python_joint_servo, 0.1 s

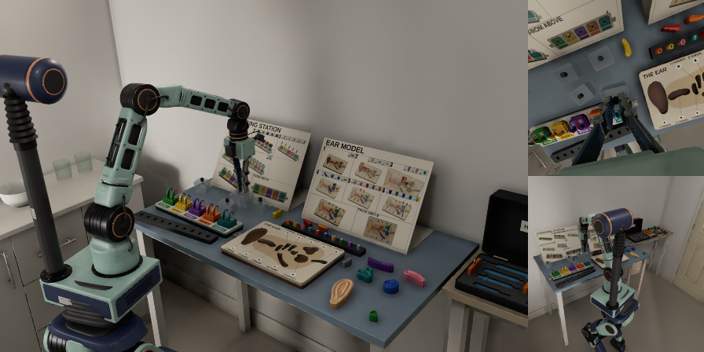R joints 7 24 -17 90 8 66 -6, 510 -173 141, 0 0 -100, -35 -94 0, 13. Torso joints 289. Base. Camera -1003 -1048 935, 81 42 -40, 44 -90 -5
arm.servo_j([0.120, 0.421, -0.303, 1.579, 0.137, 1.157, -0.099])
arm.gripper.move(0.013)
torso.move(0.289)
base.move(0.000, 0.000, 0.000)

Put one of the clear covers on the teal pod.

arm.servo_j([0.091, 0.289, -0.301, 1.703, 0.096, 1.160, -0.117])
arm.gripper.move(0.000)
